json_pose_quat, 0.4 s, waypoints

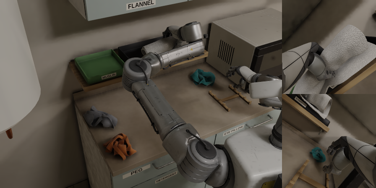R 690 -223 130, 56 14 -81, 79 19 58, 50, tips 13 18 134, 25 84 135, 7 84 135, -12 84 131. L 809 85 319, 37 16 -91, -91 -12 -39, 33, tips 13 -18 134, 25 -67 135, 6 -68 135, -12 -72 131. Base. Camera -419 521 996, 78 -18 -61, -23 -97 -1
{"right": {"position": [0.690, -0.223, 0.130], "rotation": [0.186, 0.588, 0.749, 0.241], "gripper": 0.050, "thumb": [0.013, 0.018, 0.134], "index": [0.025, 0.084, 0.135], "middle": [0.007, 0.084, 0.135], "ring": [-0.012, 0.084, 0.131]}, "left": {"position": [0.809, 0.085, 0.319], "rotation": [0.186, -0.744, 0.635, -0.090], "gripper": 0.033, "thumb": [0.013, -0.018, 0.134], "index": [0.025, -0.067, 0.135], "middle": [0.006, -0.068, 0.135], "ring": [-0.012, -0.072, 0.131]}, "base": [0.000, 0.000, 0.000]}

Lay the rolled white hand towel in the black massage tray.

{"right": {"thumb": [0.014, 0.018, 0.134], "ring": [-0.012, 0.085, 0.131]}, "left": {"position": [0.841, 0.092, 0.314], "rotation": [0.179, -0.746, 0.636, -0.089], "gripper": 0.018, "thumb": [0.015, -0.044, 0.129], "index": [0.023, -0.057, 0.132], "middle": [0.006, -0.061, 0.133], "ring": [-0.012, -0.070, 0.131]}}
